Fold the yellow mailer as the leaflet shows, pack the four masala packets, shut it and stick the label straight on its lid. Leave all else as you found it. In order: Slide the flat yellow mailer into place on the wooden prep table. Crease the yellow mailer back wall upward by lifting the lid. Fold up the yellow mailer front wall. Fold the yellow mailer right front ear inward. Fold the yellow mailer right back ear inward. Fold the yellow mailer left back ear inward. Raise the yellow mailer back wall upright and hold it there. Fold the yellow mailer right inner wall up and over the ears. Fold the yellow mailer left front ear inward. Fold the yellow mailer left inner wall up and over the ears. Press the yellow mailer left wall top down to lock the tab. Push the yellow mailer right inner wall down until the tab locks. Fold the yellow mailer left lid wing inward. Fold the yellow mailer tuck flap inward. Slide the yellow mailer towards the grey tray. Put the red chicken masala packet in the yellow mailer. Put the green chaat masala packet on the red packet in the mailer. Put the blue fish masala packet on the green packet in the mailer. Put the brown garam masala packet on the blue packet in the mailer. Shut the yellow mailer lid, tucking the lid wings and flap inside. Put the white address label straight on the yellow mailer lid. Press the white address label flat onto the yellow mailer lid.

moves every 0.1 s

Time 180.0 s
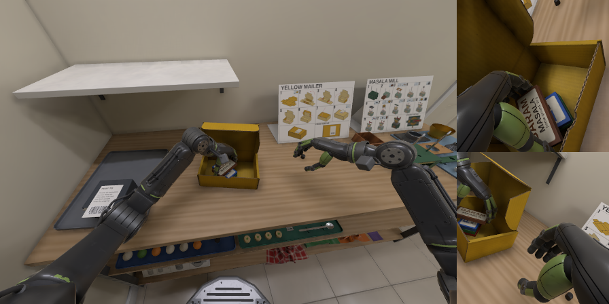C543 R564598343461591514452467581042t515518624i522575625m504576625r488575622l473578609e618598255 L496620358501600501431501428095t515510623i521401625m504400625r487400622l473405607e429605293 E500543

L498499499
Lr501502500
hold
hold
Lt500492502i500506501m500501500r500501500l500499500
Lt500501500i499500500m500501500r499500500l500499500
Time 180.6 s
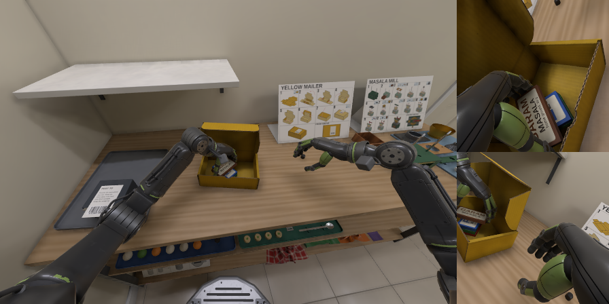C543 R564598343461591514452467581042t515518624i522575625m504576625r488575622l473578609e618598255 L495621358501600501431501428096t515511623i521401625m504400625r487400622l473405607e428605293 E500543

Lt500502499i500498500m500498500r500498500l500498499
Lt500503499i500496500m500495500r500496500l500497499
Lt500506497i500490496m500488497r500490498l499489494
Lt500506497i500490496m500490497r500490497l499486492
Lt500503498i500494497m500494498
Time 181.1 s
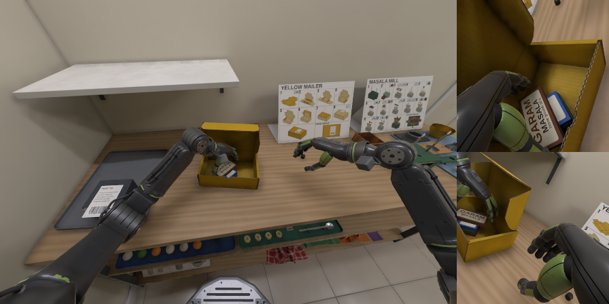C543 R564598343461591514452467581042t515518624i522575625m504576625r488575622l473578609e618598255 L495620358501600501431501428096t515517621i521391622m504390623r487391620l472395602e428605293 E500543

hold
L499490497503500499500t500499500l500499499
L498473494508500497500
L492467487510500496500
L484472476510500496500
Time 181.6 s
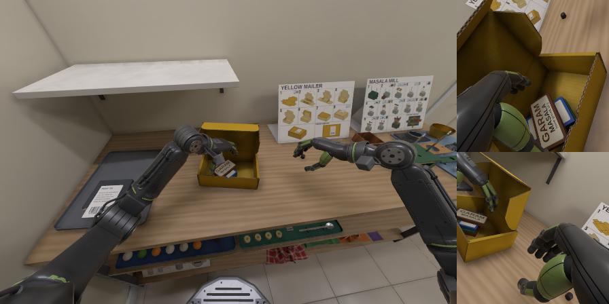C543 R564598343461591514452467581042t515518624i522575625m504576625r488575622l473578609e617598255 L494610354505599512431512429096t515517620i521389621m504388622r487388619l472391599e425605292 E500543

L476481466508500497500
L472488460506500498500
L477493467504500499500e478509478
L488497484
L497499496
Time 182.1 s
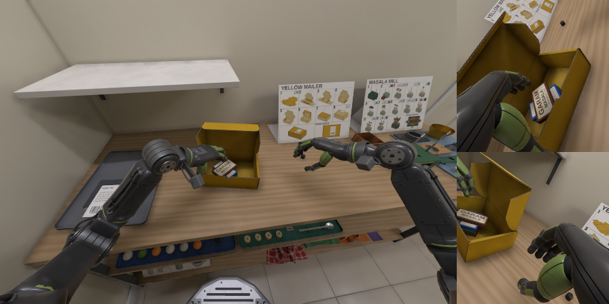C543 R564598344461591514452467581042t515518624i522575625m504576625r488575622l473578609e618598256 L484605340508598521432520430096t515517620i521389621m504388622r487388619l472391599e413609282 E500543

hold
hold
hold
R496496505496500506500 L473499501501494500500t500497502i500506503m500506503r501505503l500505504
R493495512492500512500 L447500504502488500500t500490504i500511504m500512503r501511503l500510506
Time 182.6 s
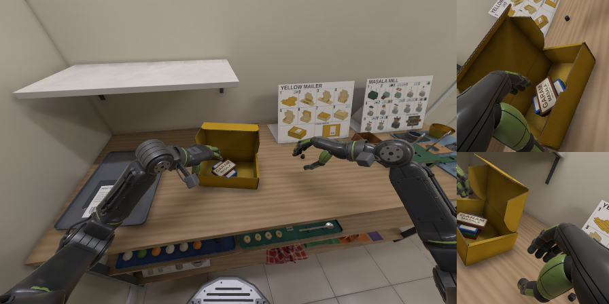C543 R563598345455589510454467583042t515518624i522575625m504576625r488575622l473578609e617599257 L476605341506597522436521426096t515516621i521392623m504391624r487391620l472393601e410609280 E500543

R491495515491500514500 L438499506502488498500t500489504i500512503m500512502r500512502
R491495515491500515500 L442496508503492496500t500491502i500509501m500512500r500511501l501507504
R492495515491500515500 L449490513506499492500t500495501i500513500m500512500r500512500
R493495515492500515500 L456485519508506489500t500497500i500513500m500512500r500512500
R493495515492501514500 L464480525509512485500t500496500i500513500m500512500r500512500l500509504e486494486
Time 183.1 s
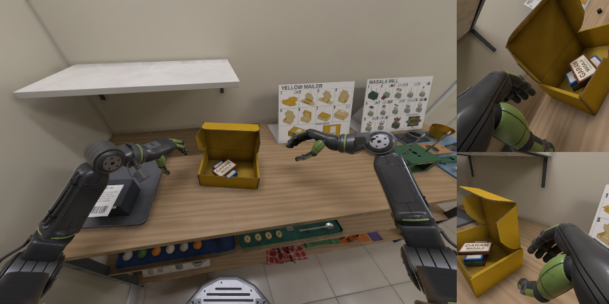C543 R558595354432574496463471588042t515518624i522575625m504576625r488575622l473578609e610601268 L450600349519593531442536427077t515504624i521413625m504411625r488411622l473403606e392605264 E500543

R493496514491501514500 L472477529509515481500t500488500i500513500m500512500r500512500l500510503
R492496514491500514500 L482479529503513479500t500487500i500506500m500511500r500512500l500511503
R492496515491500515500 L490483526496511478500t500488500i500505500m500505500r500505500l500513501
R493496515491501515500 L499489522487507479500t500488500i500503500m500504500r500504500l500505500
R493496514492501515500 L505494519479504480500t500499500i500502500m500501500l500506500
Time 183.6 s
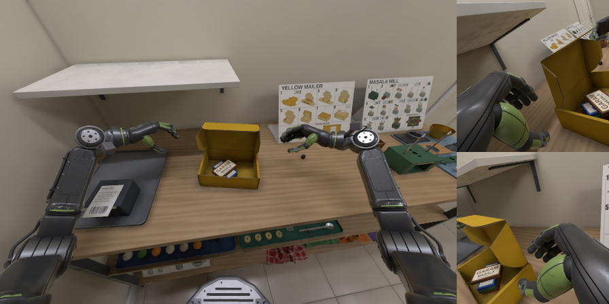C543 R554592361415551486471478593042t515518624i522575625m504576625r488575622l473578609e603603276 L445592363559579518448554434048t515486624i521424625m504423625r488423622l472419609e396603272 E500543

R492496513492500514500 L508497518475503480500t500495500i500505500m500504500
R492496513491500514500 L509499517474503480500t500496500i500501500m500501500
R490497512492501513500 L509500517474503480500
R488498511493501511500 L509500517474502480500t500496500i500501500m500501500
R486497508494501509500 L509500517474502481500t500499500i500499500m500499500
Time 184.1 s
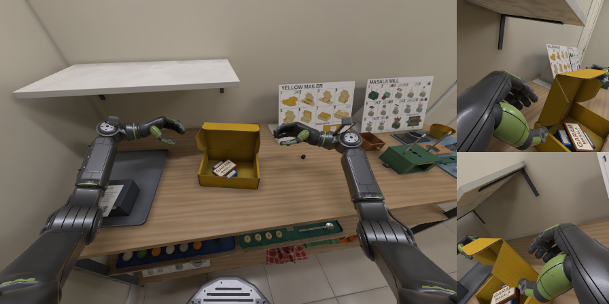C543 R548590368406527480476486596042t515518624i522575625m504576625r488575622l473578609e595604282 L450590371585549482462534414041t515482624i521426625m504426625r488424622l472422610e406598287 E500543

R483497505495502507500 L511501515474502482500
R480499503496502504500 L517500511478501484500m500499500
R478499501497502502500 L525500506483499488500
R477498500498502501500 L534499501489498493500
R478499499499502500500 L538499496494497497500
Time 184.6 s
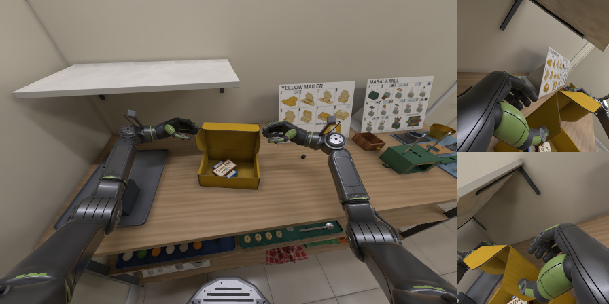C543 R536589370404520482480491598042t515518624i522575625m504576625r488575622l473578609e590607283 L464590375593520470467512406043t515482624i521425625m504425625r488424622l472422610e416598293 E500543

R486499499499501500500 L525499496497497500500
hold
L500499499
hold
R499499499 L501499498
R491499498 L509499497
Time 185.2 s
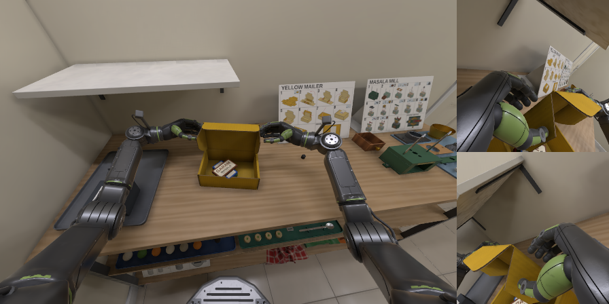C543 R534590370404520483481492598042t515518624i522575625m504576625r488575622l473578609e589608283 L468590375594520472469511405043t515482624i521425625m504425625r488424622l472422610e417601292 E500543

R483499497501500500500 L517499495501501500500
R481501493505496499500 L519500491505504500500t500499500
R483502488509491497500 L516501487509508501500
R486503485514486495500 L512503484514513503500i500501500
R489504483517483493500 L508505482518517504500
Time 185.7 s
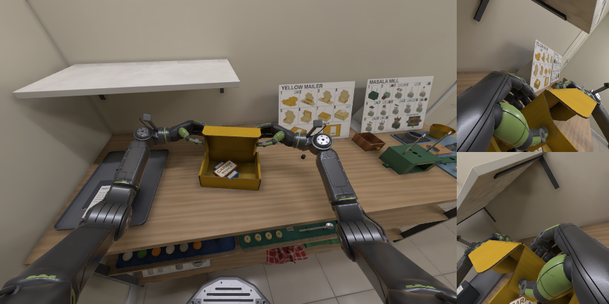C543 R525591365407527474468480593042t515518624i522575625m504576625r488575622l473578609e585609285 L476591370589526464458522412043t515482624i521424625m504425625r488424622l472422610e421602293 E500543

R492507483518484492500 L506507481520516505500
R494509482519487492500i499500500 L504509481521514505500
R496511481520492494500t499501500 L501512481521508504500t499498500
R498513481521497496500i499499500 L499513481521503501500
R501515482521499498500i500498500 L496515482521501499500
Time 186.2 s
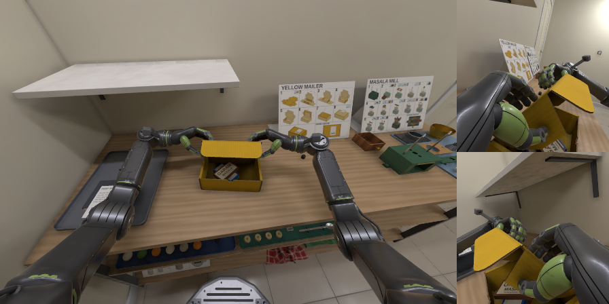C543 R523598356417548471448455572043t515518624i521577625m504576625r488575622l473578609e584610283 L477598360579548461440547436043t515482625i521424625m504425625r488424622l472422610e422604292 E500543

R504514485519500498500 L494514486520500498500i500502500
R504508491512500499500i500497500m500499500 L495509492512499499500
R502502497 Li500503500
Ri500496500
Li500503500
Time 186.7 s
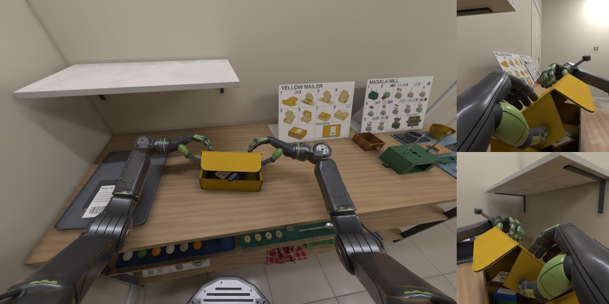C543 R524602352418554480447443562043t515518624i521576626m504576625r488575622l473578609e584614278 L475602357579553471440559446042t515481625i521424626m504424625r488424622l472422610e421608287 E500543

R500499499 Lt500499499i500503500
Rt501501500
L501499498i500504499
R499500498 L502499498
hold
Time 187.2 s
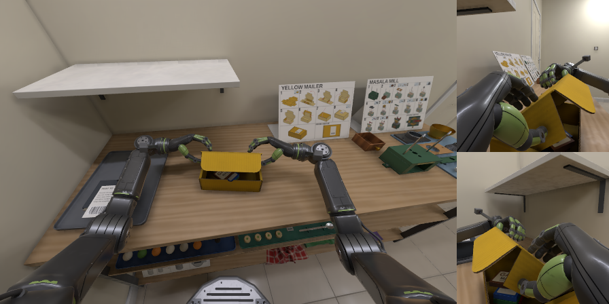C543 R524602352418554480447443563043t515518624i521576626m504575625r488575622l473578609e584614278 L476602357579553471440559445042t515482624i521425625m504424625r488424622l472422610e421608287 E500543

Ri499497499 Lt500499500
L500499499
Lt500499501i499502500
R510497497500499500500t500488500i500510500m500512500r500513500l500511500
R529493495499497500500t500480500i500518500m500517500r500516500l500516498
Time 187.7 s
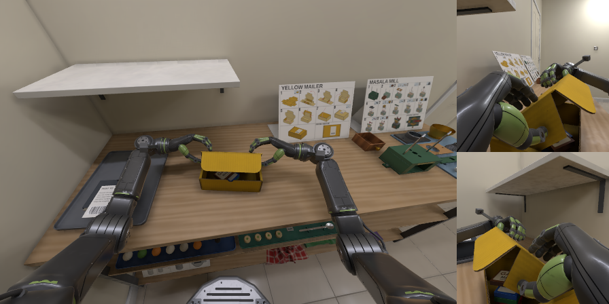C543 R527601351418554478446443562053t515512625i520580625m504581625r488582622l472585610e585614278 L476602357579553471440559446042t515482625i521425625m504424625r488424622l472422610e422608287 E500543

R531482502t500483500i500519500r500515500 Lt501499500i500501500
R514467518500499498500t500493500i500509500
R495463522499503491500i500501500
R484470513496508481500t500501500
R480480501493511475500
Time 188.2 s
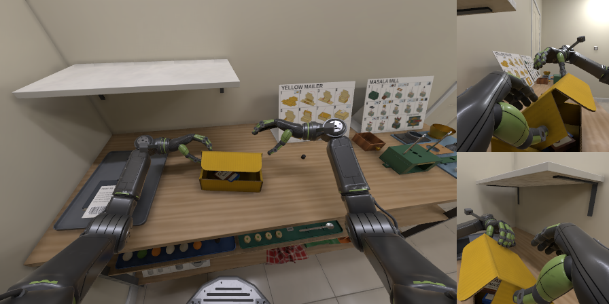C543 R530588358429568480440457568076t515501625i520593625m504592625r488593622l472594607e590603287 L476602357579553471440559445042t516481625i521425625m504424625r488424622l472422610e421608287 E500543

R479485495492513472500
R476489494491515472500
R473492493491517473500
R471496491491519475500 Lt499500500
R469499489491521476500
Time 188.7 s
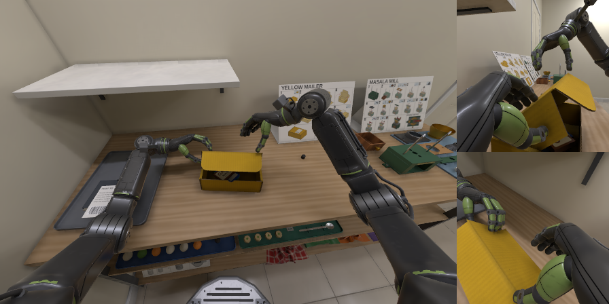C543 R518586355465592484454499589076t515501625i520593625m504592625r488593622l472594607e591588297 L476602357579553471440559445042t515481625i521425625m504424625r488424622l472422610e421608287 E500543

R468501488491522476500
R468503488491522477500
R472505488493520480500
R479510487496515485500e475482513
R488516485499509491500e493486506 L492495500501501504500t500501499
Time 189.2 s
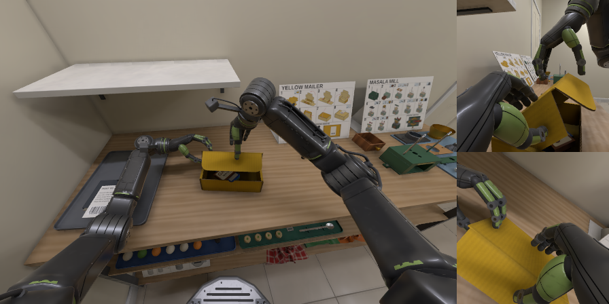C543 R505590349494598480491519598076t515501625i520593625m504592625r488593622l473594607e574575309 L476602356579554471440559446042t515481625i521424626m504424625r488424622l472422610e422608287 E500543

R496521484501504496500e508495500 L477487501502502511500e480480509
R500518487e510502497 L476487512507501518500
R500509493 L491497530515499523500t500500501
Ri501500500 L505506542520498525500i500499500
R501500499500500501500 L510508546522498526500
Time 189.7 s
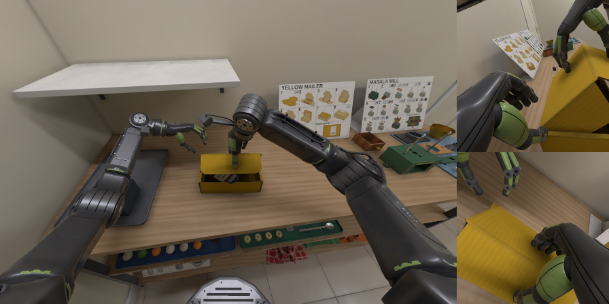C543 R504596345495598482493518598077t515501625i521593625m504593625r488593622l473594607e576574309 L468602371553584487421543456042t515482625i521426625m504424625r488424622l472422610e418594297 E500543

L512510543523498526500
L515512538522500524500
L524516527519504519500
Rm500498501 L538522513515510514500
L547527499513516509500
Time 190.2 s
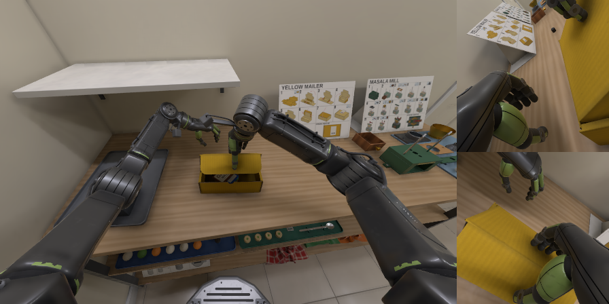C543 R504596344495598482494518598077t515501625i521593625m504593625r488593622l473594607e576574309 L480613387520597515406523476042t515482625i521425625m504424625r488424622l472422610e429584306 E500543

L549527489512519507500
Rm500498500 L539522483511517505500
L522513479509513502500
L508505482506508501500
L501501491
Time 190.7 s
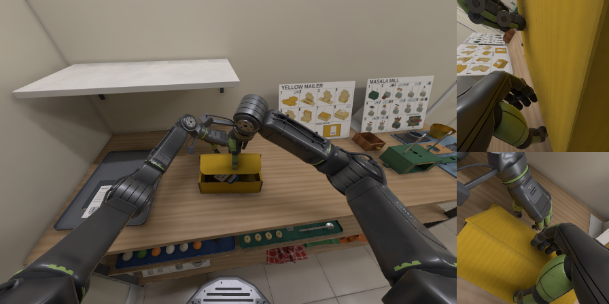C543 R504596344495598482493518598077t515501625i521593625m504593625r488593622l473594607e576574309 L494621380518595526402518503042t515482625i521425625m504424625r488424622l472422610e436591303 E500543

hold
Rm500498500 L501499499
hold
R500501499501498500500 L497498495500498500500
R500504499504495500500 L490499489500495500500
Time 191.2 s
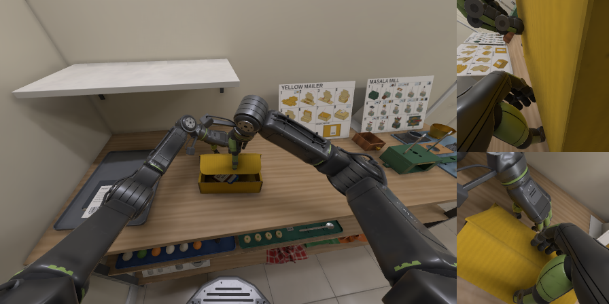C543 R504596345495598483491516598076t515501625i521593625m504592625r488593622l473594607e576574309 L493621379518595526402518501042t515482625i521425625m504424625r488424622l472422610e435592303 E500543

R500508500506495501500 L488500488500494500500
R500511502507498501500 L494499493
R501512505507500501500
R501512508505500500500
R501511509503500500500t499502500 Li501500500
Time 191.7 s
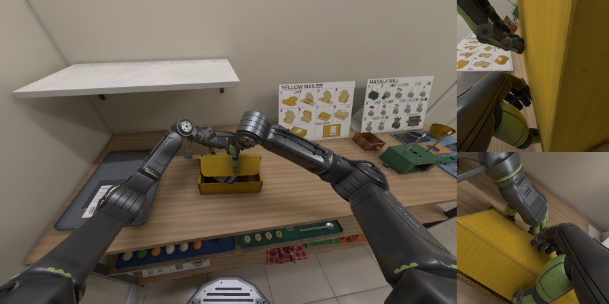C543 R504602347494600493488506599078t516499624i521593625m504591625r488593622l473594607e579578307 L491621377517595527402518497042t515482625i521425625m504424625r488424622l472422610e430596300 E500543

R500510508t499503500m500501500
R501508505503500500500t498504500
R501507500506500500500t498505500 L500499498
R500507495509500500500t498506501m500501500
R500509493511501500500
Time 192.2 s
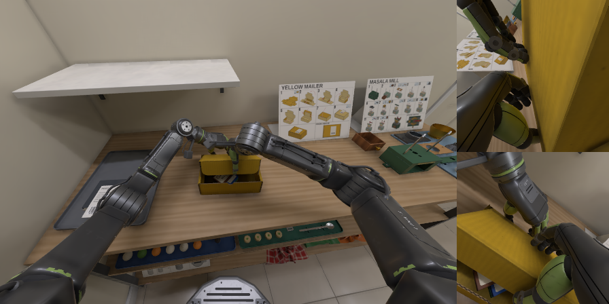C543 R504606349494600502488498599078t515499624i521593625m504592625r488593622l473594607e581581305 L491621377517595527402518497042t515482625i521425625m504424625r488424622l472422610e430596300 E500543

R501510493513500500500t499506501
R501511492514500500500i499499500
R501509493511500500500t500505500
R500505496506500500500
Li500499500
